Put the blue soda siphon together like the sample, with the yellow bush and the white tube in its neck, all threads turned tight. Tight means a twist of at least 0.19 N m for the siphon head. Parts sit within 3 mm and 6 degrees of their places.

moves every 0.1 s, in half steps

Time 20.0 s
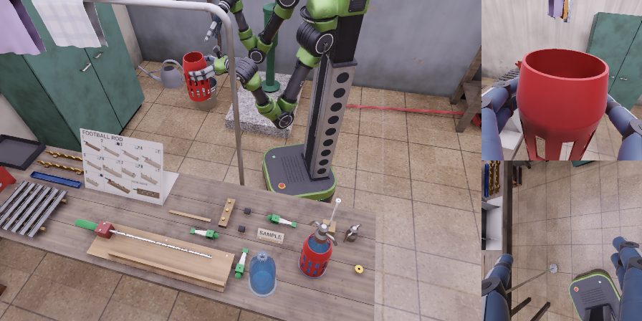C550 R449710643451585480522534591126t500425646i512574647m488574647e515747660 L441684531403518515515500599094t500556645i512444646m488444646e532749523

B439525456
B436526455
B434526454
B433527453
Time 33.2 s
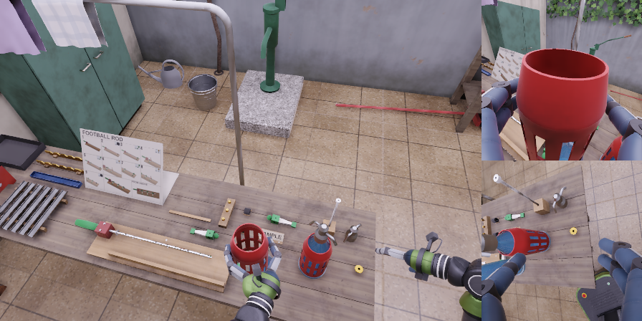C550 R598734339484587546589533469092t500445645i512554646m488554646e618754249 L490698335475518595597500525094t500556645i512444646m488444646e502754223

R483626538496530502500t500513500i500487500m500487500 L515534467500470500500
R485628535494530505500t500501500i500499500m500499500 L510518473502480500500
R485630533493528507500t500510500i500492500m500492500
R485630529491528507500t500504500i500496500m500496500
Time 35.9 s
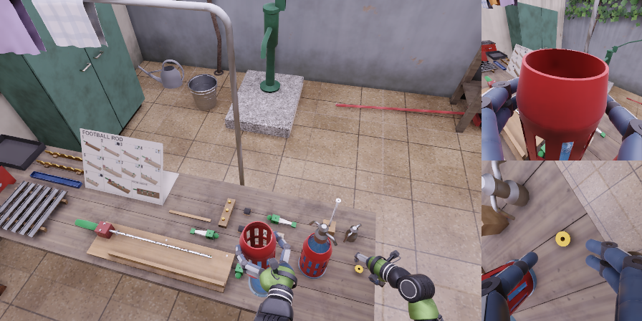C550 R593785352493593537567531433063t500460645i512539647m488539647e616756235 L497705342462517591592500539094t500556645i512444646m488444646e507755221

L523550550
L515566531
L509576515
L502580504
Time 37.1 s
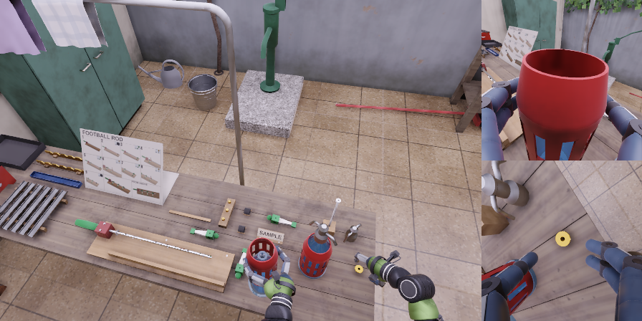C550 R593785352493593537567532433063t500460645i512539647m488539647e616756235 L499746348462517591592500539094t500556645i512444646m488444646e508757207

L500582498
L500580498
L500576498
L500568498
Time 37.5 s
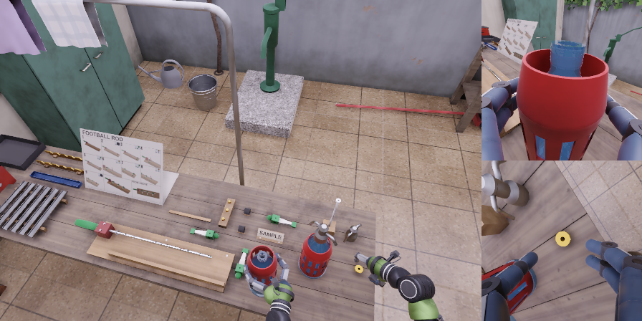C550 R593785352493593537567532433063t500460645i512539647m488539647e616756235 L499760348462517591592500539094t500556645i512444646m488444646e508757204

L500558498
L500546498
L500536498
L500522498
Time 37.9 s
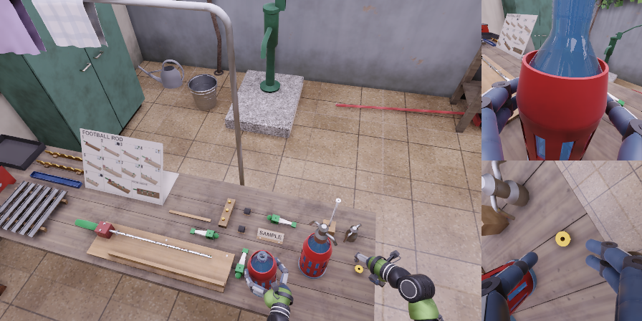C550 R593785352493593537567532433063t500460645i512539647m488539647e616756235 L499768348462517591592500539094t500556645i512444646m488444646e508757204

hold
hold
hold
R497508506490504499500t500504500i500496500m500496500
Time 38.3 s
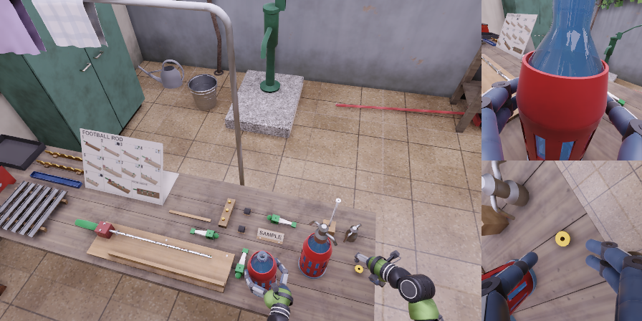C550 R593785352493593537567531433062t500460645i512539647m488539647e616756235 L499768348462517591592500539094t500556645i512444646m488444646e508757204

R495516514478506498500t500512500i500488500m500488500
R494526523467508495500t500512500i500488500m500488500
R496530524463508495500t500504500i500497500m500497500
R496532524463508495500t500510498i500492499m500492499
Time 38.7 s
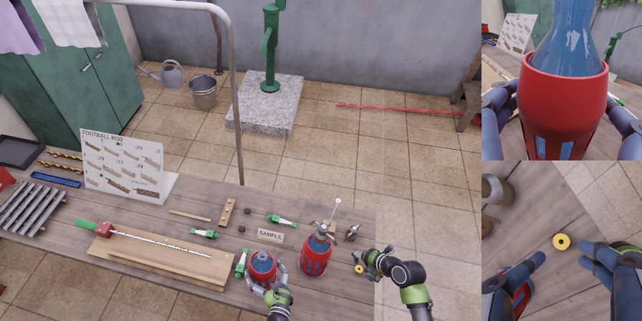C550 R592790355497598519564517425043t500470646i512530647m488530647e614755245 L499768348462517591592500539094t500556645i512444646m488444646e508757204

R496534522465508495500t500504500i500496500m500496500
R496536518471508494500t500509498i500493499m500493499
R495538514478506496500t500520493i500484495m500484495
R497536508486504497500t500499501i500499500m500499500
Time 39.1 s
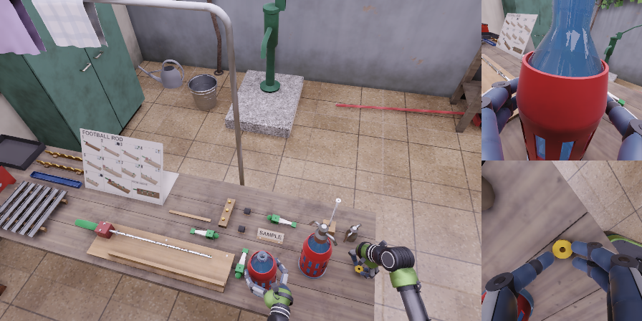C550 R591797358500600502561502421014t500486642i512517644m488517644e613751257 L499768348462517591592500539094t500556645i512444646m488444646e508757204

R498530504i500504502m500504502
R500520500
Rt500495501
hold
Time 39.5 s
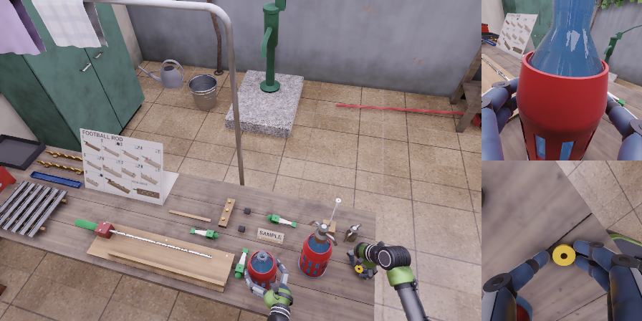C550 R591800359500600500561500421032t500475646i512524647m488524647e612751259 L499768348462517591592500539094t500556645i512444646m488444646e508757204

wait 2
Rt500505500i500494500m500494500
hold
Rt500505500i500494500m500494500
Rt500505500i500494500m500494500
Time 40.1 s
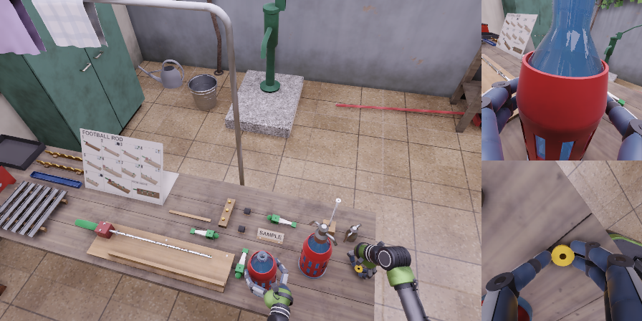C550 R591800358500600501561500421023t500479646i512519647m488519647e612751258 L499768348462517591592500539094t500556645i512444646m488444646e508757204

Rt500502499i500498499m500498499
Rt500505498i500496498m500496498
Rt500508497i500494497m500494497
Rt500509497i500493498m500493498
Ri500493498
hold
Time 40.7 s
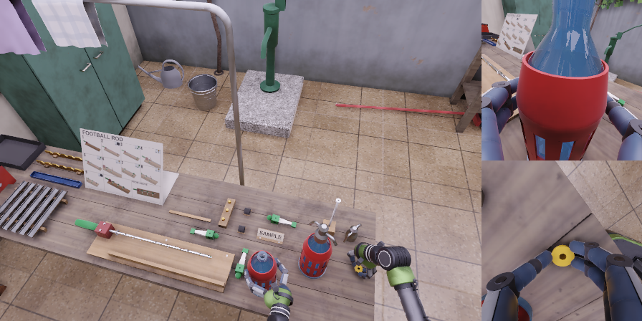C550 R591800358500600501561500421021t500480645i512518647m488518647e612751258 L499768348462517591592500539094t500556645i512444646m488444646e508757204

Rm500493498
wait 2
R498464498
R498430500502498500500
R496394502508496501500
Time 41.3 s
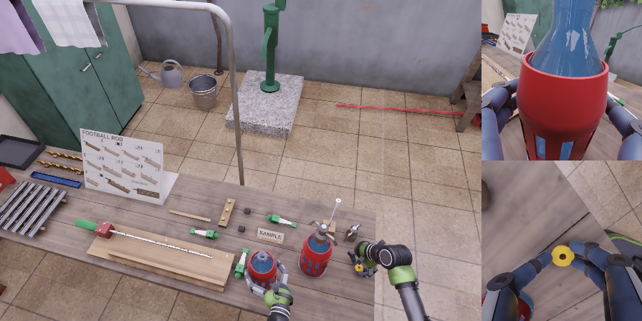C550 R591798358500600501561500421021t500480645i512518647m488518647e612750259 L499768348462517591592500539094t500556645i512444646m488444646e508757204

R494380505512494503500
R492370505516492505500
R490368503520488504500
R488368497524486504500
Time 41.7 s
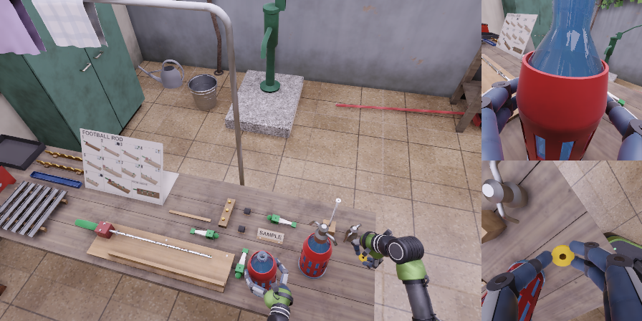C550 R590774360498599510565509424021t500480645i512518647m488518647e612750260 L499768348462517591592500539094t500556645i512444646m488444646e508757204

R485370493526484504500
R481370490526484504500
R477372486526484504500
R474372478526482502500
